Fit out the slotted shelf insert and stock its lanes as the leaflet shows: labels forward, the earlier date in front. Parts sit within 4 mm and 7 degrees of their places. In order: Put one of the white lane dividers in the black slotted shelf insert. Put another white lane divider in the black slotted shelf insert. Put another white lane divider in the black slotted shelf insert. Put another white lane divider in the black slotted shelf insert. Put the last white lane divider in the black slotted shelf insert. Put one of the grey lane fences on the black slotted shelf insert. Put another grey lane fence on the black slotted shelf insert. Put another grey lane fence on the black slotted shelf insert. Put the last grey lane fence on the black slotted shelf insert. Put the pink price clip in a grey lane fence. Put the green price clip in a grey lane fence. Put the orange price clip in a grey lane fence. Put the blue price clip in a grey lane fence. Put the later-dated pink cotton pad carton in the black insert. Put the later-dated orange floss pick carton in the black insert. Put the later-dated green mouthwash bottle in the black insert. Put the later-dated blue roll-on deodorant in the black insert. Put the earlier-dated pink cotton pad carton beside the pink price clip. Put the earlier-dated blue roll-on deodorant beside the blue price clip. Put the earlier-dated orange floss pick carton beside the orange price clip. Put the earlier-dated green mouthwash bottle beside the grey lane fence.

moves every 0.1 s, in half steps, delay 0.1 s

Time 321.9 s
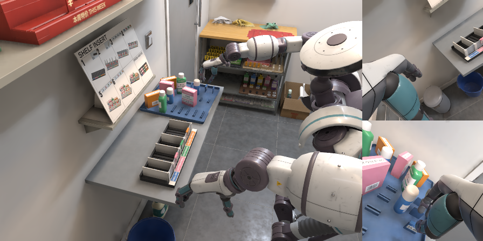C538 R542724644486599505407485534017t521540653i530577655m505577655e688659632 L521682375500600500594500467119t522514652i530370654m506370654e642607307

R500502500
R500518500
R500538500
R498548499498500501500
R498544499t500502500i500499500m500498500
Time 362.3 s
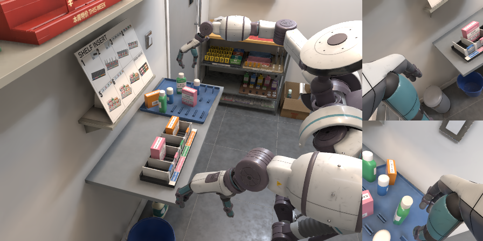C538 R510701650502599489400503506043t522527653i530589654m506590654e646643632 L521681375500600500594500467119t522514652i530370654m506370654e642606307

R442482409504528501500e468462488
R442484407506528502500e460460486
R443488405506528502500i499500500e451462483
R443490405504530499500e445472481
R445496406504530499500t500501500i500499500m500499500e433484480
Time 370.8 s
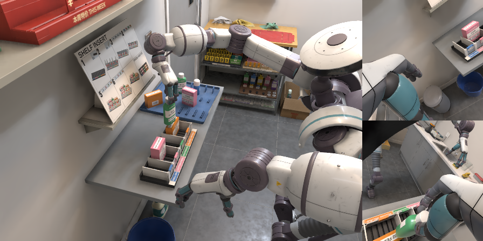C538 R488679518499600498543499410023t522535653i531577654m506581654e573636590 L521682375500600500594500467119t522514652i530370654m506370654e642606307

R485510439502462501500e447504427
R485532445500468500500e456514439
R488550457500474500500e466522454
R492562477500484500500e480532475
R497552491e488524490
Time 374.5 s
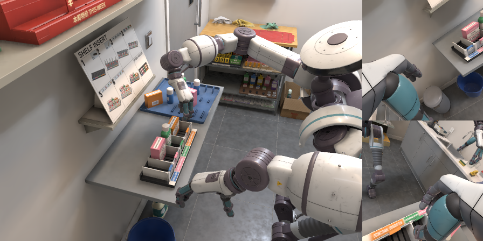C538 R506697516498600500535501406040t522528653i530588654m505588654e584643603 L521681375500600501594500467119t522514652i530370654m506370654e642606307

R503508568498540499500e561502546
R493506573498540499500e557502540
R484506573498540499500i500501500e550504534
R479508575500538500500e546502528
R477510577500538500500e542502525
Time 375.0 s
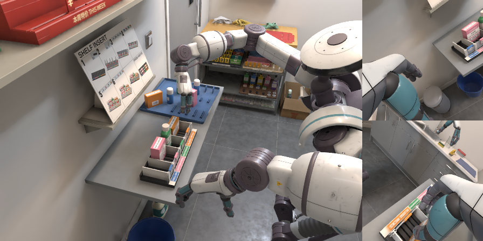C538 R506699533499600499500499400041t521527653i530589654m505589654e599643615 L521681375500600501594500467119t522514652i530370654m506370654e642606307

R475508576500540500500e541500523
R477508577500540500500t500499500m500501500e538496520
R477508577500540500500
R479508577499540502500
R479508575501540502500
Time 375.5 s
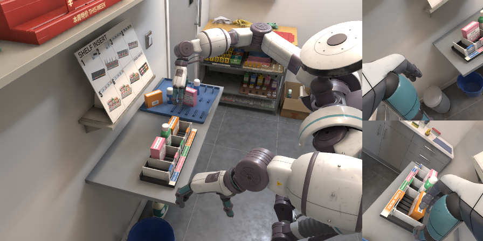C538 R500701552500600499466499406042t521527653i530589654m505589654e609643620 L521682375500600501594500467119t522514652i530370654m506370654e642607307

R479508575502540501500t500499500i500501500e533494514
R479508575500538500500e530490511
R479508575500538500500m500501500
R482510574502540501500
R480506573502540501500
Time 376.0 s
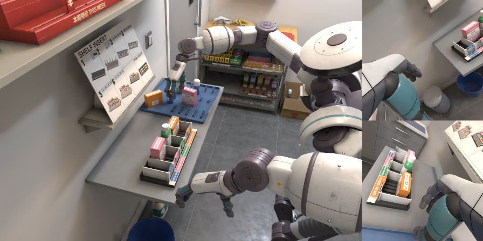C538 R494703571500600499437499423044t521526653i530590654m505590654e616642624 L521682375500600501594500467119t522514652i530370654m506370654e642607307

R482508574501540502500
R482508572499540502500t500499500i500501500e519488506
R482508572502540501500
R482508572502540501500
R483510570502540501500
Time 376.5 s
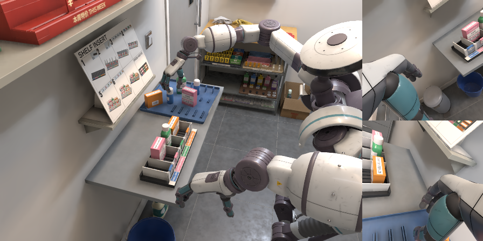C538 R489705589500600499414499449045t521526653i530591654m505591654e621640625 L521681375500600500594500467119t522514652i530370654m506370654e642606307

R483508570502540501500t500499500m500501500
R482508568502538501500e499486498
R485516558502532501500e497488497
R490528539502524501500e494498498
R496528522502514501500e500502500
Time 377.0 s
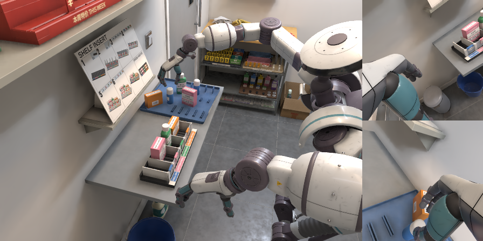C538 R485707606500600499402499480046t521525653i530591655m505591655e622638625 L521681375500600500594500467119t522514652i530370654m506370654e642606307

R498518508
hold
hold
hold
R501518498t500501500i500499500m500499500
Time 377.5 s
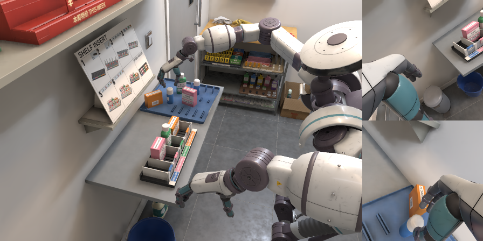C538 R484711609499600499401499486046t521525653i530591655m505591655e622639625 L521682375500600500594500467119t522514652i530370654m506370654e642606307

R500536500500502500500t500503500i500498500
R500544500t500501500i500499500
R498538499t500503500i500496500m500496500
R500530500t500504500i500495500m500495500
R500520500m500495500
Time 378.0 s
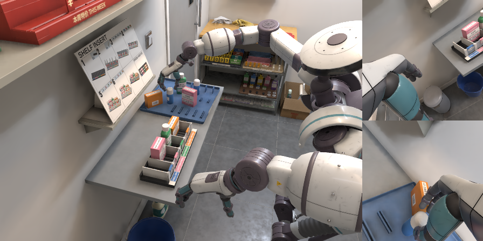C538 R484718609499600499401499487042t521527653i530589654m505590655e621642626 L521682375500600500594500467119t522514652i530370654m506370654e642606307

R500508500t500503500i500495500m500495500
Rt500503500i500495500m500495500
Rt500503500i500495500m500495500
Rt500502500i500499500m501499500
Rt501509498i500495498m501498498
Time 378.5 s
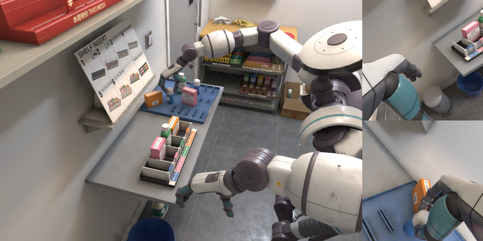C538 R484721609499600499401499487032t521530653i530582655m505582655e620643626 L521682375500600500594500467119t522514652i530370654m506370654e642606307

Rt501516496i500492497m500496498
R500502500t501517496i500490497m500495498
Rt501517496i500489497m500494498
R500496500e501490498
R500474500m500493498
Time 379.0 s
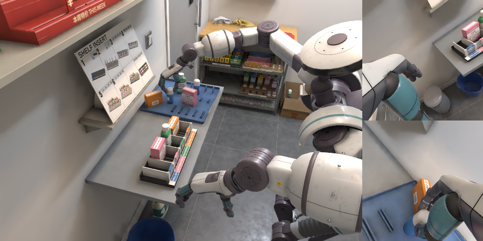C538 R484721609499600499401499487029t521532653i530581654m506583654e620643626 L521682375500600500594500467119t522514652i530370654m506370654e642606307

R500448500
R500418500
R502406501e511464497
R502398499e507462496
R509400498500496500500e511464497
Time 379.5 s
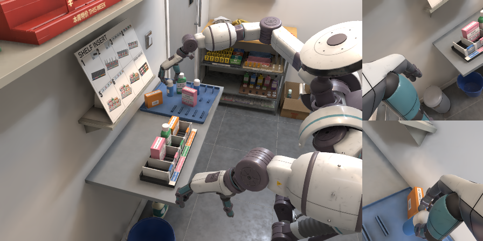C538 R484705609499600499401499487028t521533653i531580654m505582654e622638625 L521681375500600500594500467119t522514652i530370654m506370654e642607307

R530410497501488498500e530478505
R553416497500480500500e547486512
R583446496500470500500e569504521
R603472498500462500500e582518525
R606496501499458498500e583528523
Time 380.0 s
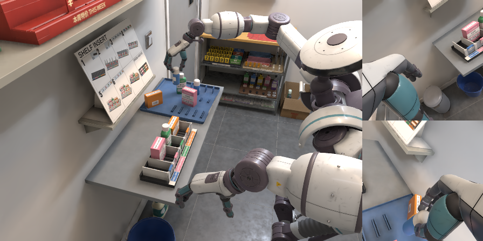C538 R496686608499600500404499471028t521533653i531580654m505582654e632633627 L521682375500600501594500467119t522514652i530370654m506370654e642606307

R599508505499458498500e569532519
R586516507499458498500e554532514
R576520512499458498500e543530511
R566528516499458498500e531526507
R559530520499458498500
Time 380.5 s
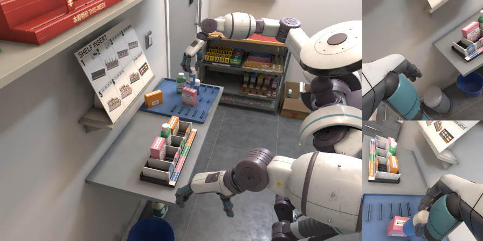C538 R519688610499600501420499439028t521533653i531580654m505582654e649640632 L521682375500600501594500467119t522514652i530370654m506370654e642606307

R552532522499458498500
R547534525499458498500
R544536528499458498500
R542536527499458498500t502516496i499491498m501493498
R541536529499458498500e492508500
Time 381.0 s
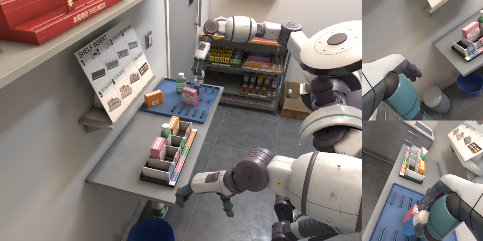C538 R531696617499600500447499415028t521533653i531580654m505582654e653646633 L521682375500600500594500467119t522514652i530370654m506370654e642606307

R541536529501458498500
R541534531501458498500
R541536531501458498500
R538542532501460498500
R535552529501462496500
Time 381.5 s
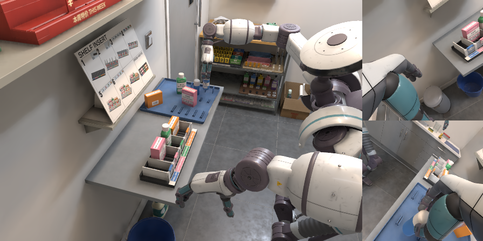C538 R541704624498600500480499402028t522533653i530580654m505582655e652649634 L521681375500600500594500467119t522514652i530370654m506370654e642607307

R525558520501474496500e485508502
R514556510501486498500
R505536504
R502516501
hold
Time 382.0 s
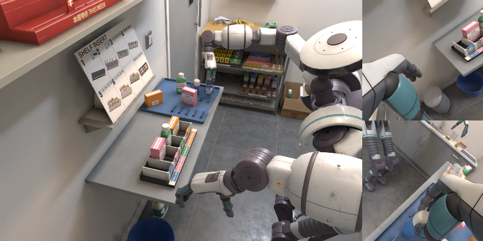C538 R546716628499600500496500400028t522533653i530580654m505582655e650651634 L521682375500600500594500467119t522514652i530370654m506370654e642606307

hold
R501512498502504501500
R501522496501508502500
R501528496
R501522498t501512497i499493498m501495498
R500516500t500504499i500498499m500498499
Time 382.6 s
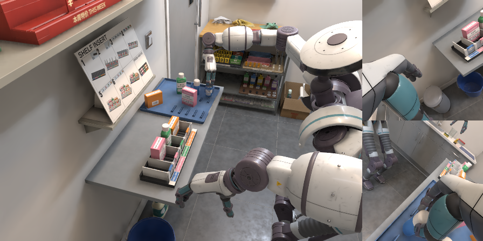C538 R546719627499600501493500400028t522533653i530580654m505582655e651653634 L521682375500600500594500467119t522514652i530370654m506370654e642606307

R500508500t500499500i500501500m500501500
hold
Ri500501500m500501500
Rt500499500i500501500m500501500
R500502500t500498500i500503500m500503500
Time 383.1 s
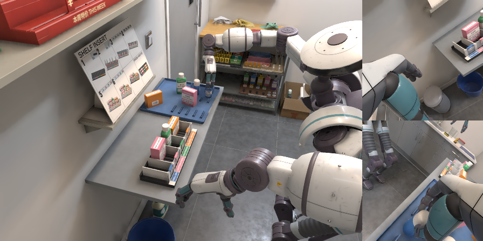C538 R546721627498600500493500400032t522530653i530582654m505584655e651653634 L521682375500600500594500467119t522514652i530370654m506370654e642606307

Rt500493500i500509500m500508500
Rm500507500
Rt500496500m500504500
R500488500t499500500
R500470500t500501500
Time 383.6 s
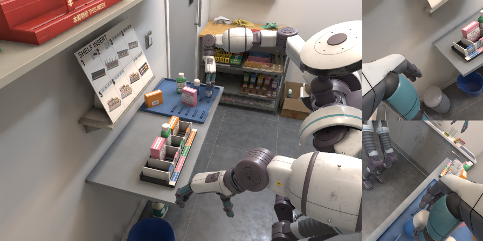C538 R546722627498600500493500400047t522524653i530591654m505591655e651654634 L521682375500600500594500467119t522514652i530370654m506370654e642606307

R500452500e504480501
R498444501500502500500
R498452501501510502500
R498474501502522507500
R499492502503530511500
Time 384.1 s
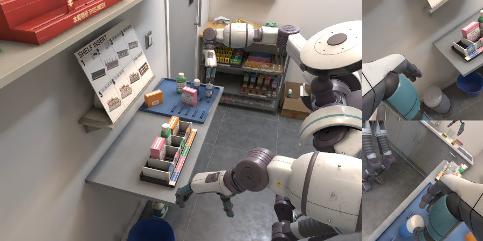C538 R545711627498600501490501400046t522525653i530591654m505591655e653650634 L521682375500600500594500467119t522514652i530370654m506370654e642606307

R501496502502534513500
R502496501504534516500
R502496499504536514500
R503496497504536514500
R503496497504534514500
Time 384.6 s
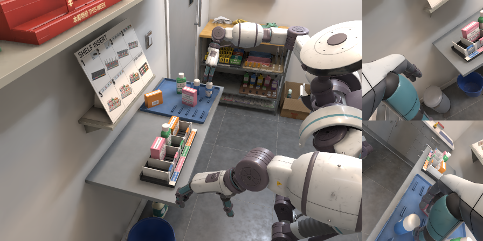C538 R545710628488599506463501407046t522525653i530591654m505591655e667653634 L521681375500600501594500467119t522514652i530370654m506370654e642606307

R506498495506534514500
R506498495507534512500
R506506494505528510500
R504520495504520507500
R501524496503510505500
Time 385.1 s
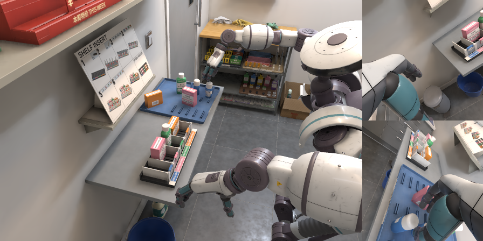C538 R546709627482597515438500422046t522525653i530591654m505591655e680655633 L521681375500600501594500467119t522514652i530370654m506370654e642606307

R500516500501504504500
hold
hold
hold
R500518500t500501500m501499500
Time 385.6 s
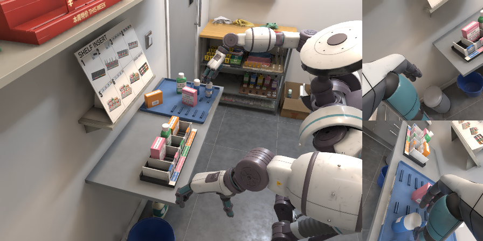C538 R546712627480596517434499425046t522525653i530591654m505591655e683656633 L521681375500600500594500467119t522514652i530370654m506370654e642606307

R500536500500502500500t500505500i499497500m501498500
R500544500t500502500i500498500m500497500
R500536500t500502500i500499500m500499500
R500528500t500507499i500496499m500497499
R500520500t500501500i500498500m500497500
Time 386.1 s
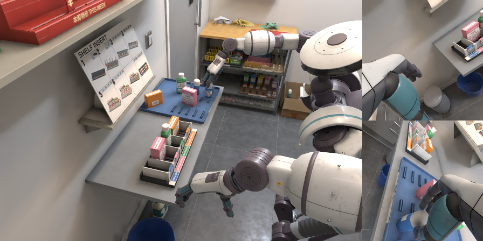C538 R546720627480597517433499426040t522528653i530589654m506589654e683657633 L521682375500600500594500467119t522514652i530370654m506370654e642606307

Rt500502500i500497500m500495500
R501504498t500501501i500498501
Ri500497501m500495500
Rt500498500i500496500m500501500
Ri500495500m500501500
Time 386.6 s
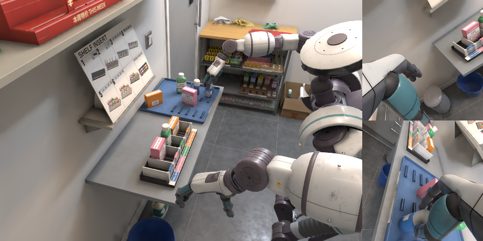C538 R546722627480596517433499426033t522531653i530584655m506584655e683658633 L521682375500600500594500467119t522514652i530370654m506370654e642606307

Rt500503500i500498500m500499500
Rt501511498i500496499m500496499
R500488500
R499466498t501510498i500495498m500497499
R490448476500492500500t500510498i500493498m500496499e491486503
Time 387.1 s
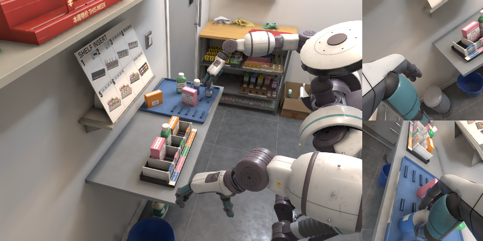C538 R546721627480597517433499426031t522532653i530583655m506584655e683658633 L521682375500600500594500467119t522514652i530370654m506370654e642606307

R479448439500482500500t500512497i499492498e471482506
R467456409500474500500t501514497i499492498m500495498e456480508
R462466397501472498500t501516497i499491498m500494498e445482508
R463464395500470500500t501517496i500489497e441480503
R465464395500470500500e434480503
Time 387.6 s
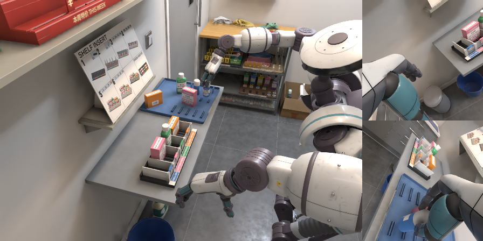C538 R540710609478596514448500415030t522533653i530582654m505583654e676654634 L521682375500600500594500467119t522514652i530370654m506370654e642606307

R464464397500470500500e430478502
R463464395498470499500e425476500
R463464393498470499500e423474498
R463464393498470499500e420474495
R463466393500470500500e415474491
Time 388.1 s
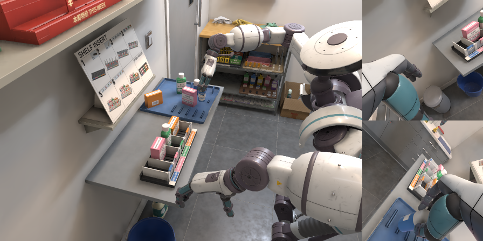C538 R531701582475596507471500404029t522533653i530582654m505583654e658648634 L521681375500600500594500467119t522514652i530370654m506370654e642606307

R463466395500470500500e412476488
R465466393500470500500e409474483
R465464395498470499500e408472479
R465466395498470499500e406474474
R463462395499470502500e405476469
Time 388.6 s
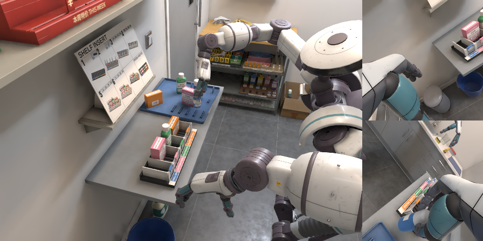C538 R523692554474597501497500400029t522533653i530582654m505583654e636641630 L521682375500600500594500467119t522514652i530370654m506370654e642606307

R465466395500470500500e402478464
R463466395500470500500e400476457
R462466397498470499500e398476450
R460468396500470500500e399484447
R456470397499470502500e399486440
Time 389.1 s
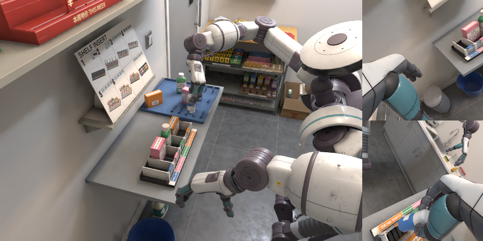C538 R514683528475597494524500403029t522533653i530582654m505583654e611635620 L521682375500600500594500467119t522514652i530370654m506370654e642606307

R452476398499470502500e396486431
R444478402500470500500e396486423
R440482402500470500500e398494417
R435488405500470500500e398502409
R430494406500470500500e404502402
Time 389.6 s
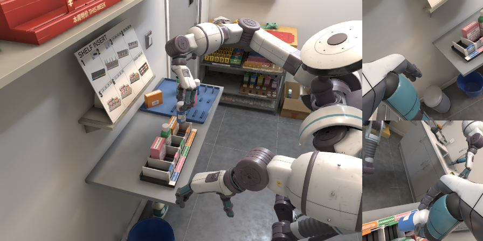C538 R501678502477597487548500413029t522533653i530582654m505583654e585632602 L521682375500600500594500467119t522514652i530370654m506370654e642606307

R427496409499472502500e407504394
R425496410499472502500e411504385
R422500412499472502500e414512376
R420500411501472502500e420506363
R425514417501474502500e427514361
